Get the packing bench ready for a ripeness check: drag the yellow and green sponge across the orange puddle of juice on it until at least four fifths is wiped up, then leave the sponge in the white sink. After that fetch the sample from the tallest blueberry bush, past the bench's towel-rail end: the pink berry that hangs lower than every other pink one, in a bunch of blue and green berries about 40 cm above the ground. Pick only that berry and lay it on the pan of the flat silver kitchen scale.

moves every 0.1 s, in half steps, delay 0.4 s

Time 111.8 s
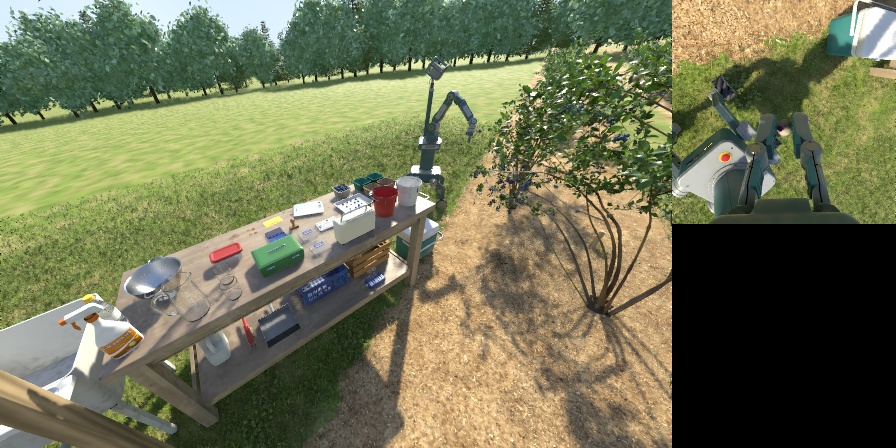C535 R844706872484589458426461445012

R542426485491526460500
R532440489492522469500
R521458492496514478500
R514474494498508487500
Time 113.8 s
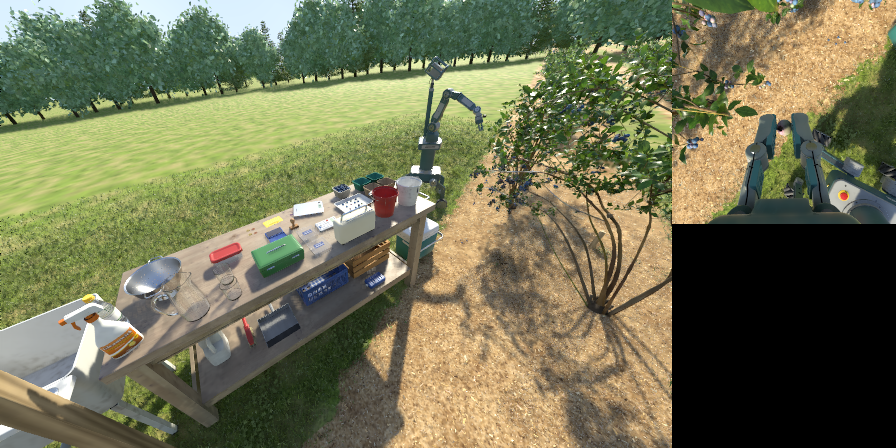C535 R863676864515582444401508485012

B481473491
B478469490
B476466488
B473462486
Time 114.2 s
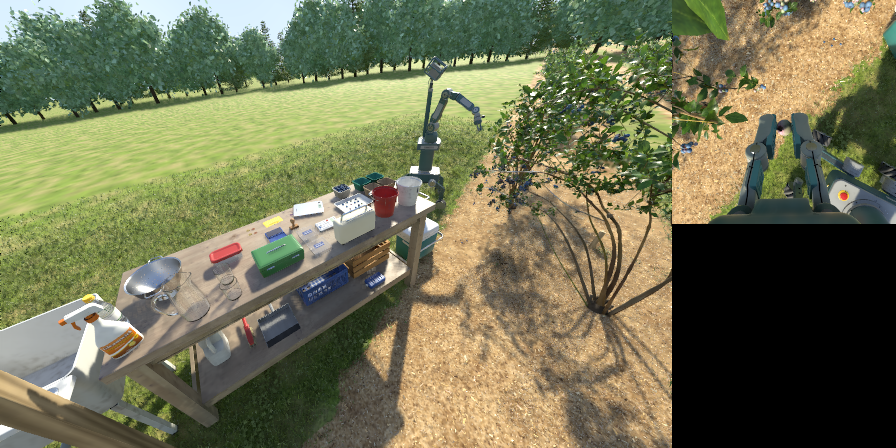C535 R856676859514582444401508486012

B471459485
B468456484
B466453484
B464450483
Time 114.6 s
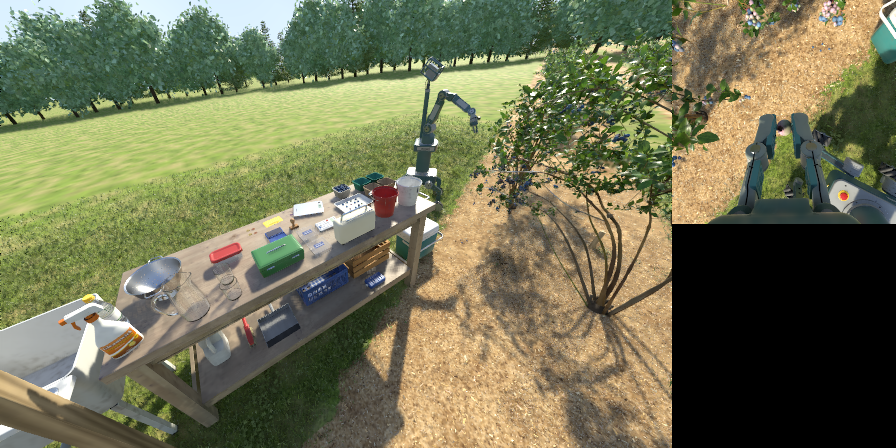C535 R839676847513582444401508489012

B462447481
B461445480
B459444480
B459443480
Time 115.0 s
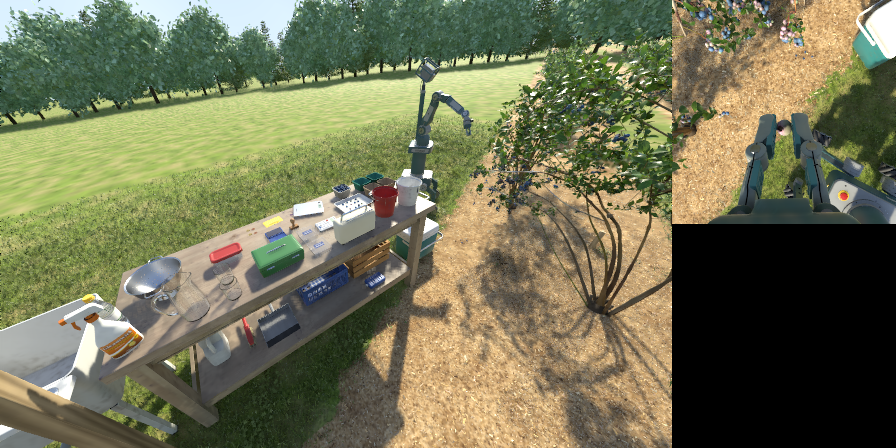C535 R813676831510582443400508494012

B458442480
B457441479
B457441479
B457441479
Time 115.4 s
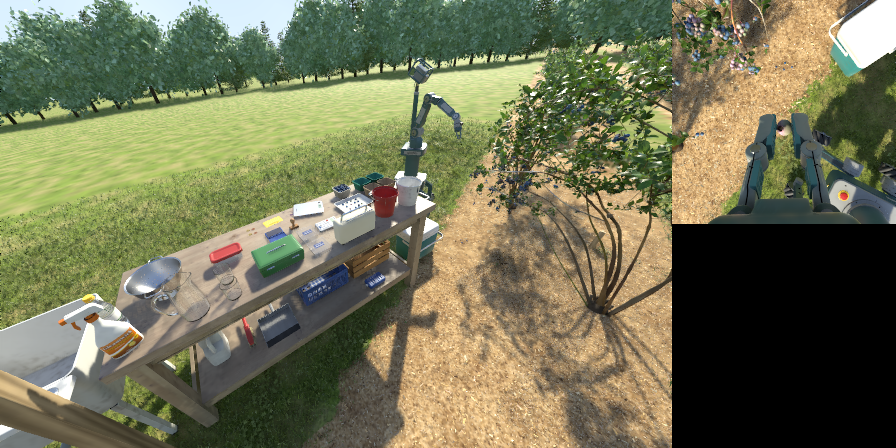C535 R780676812506582443400508500012

B457441479
B458442479
B459443480
B460445480
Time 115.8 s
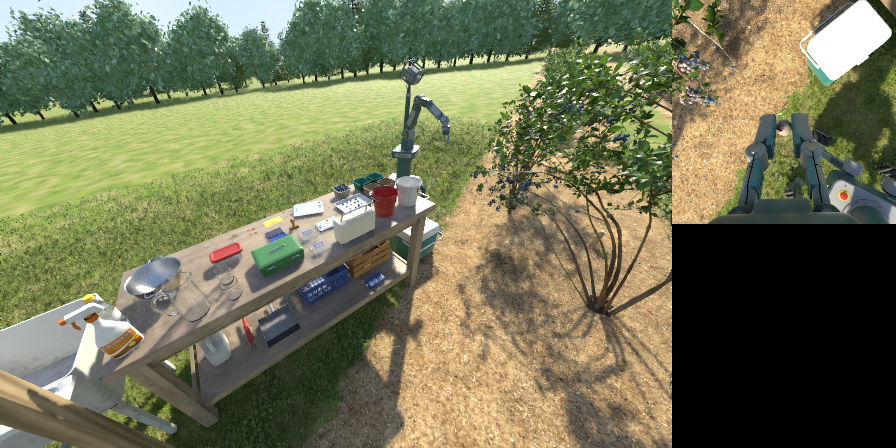C535 R743676794503582443401508506012

B461446481
B463448482
B464450482
B466453483
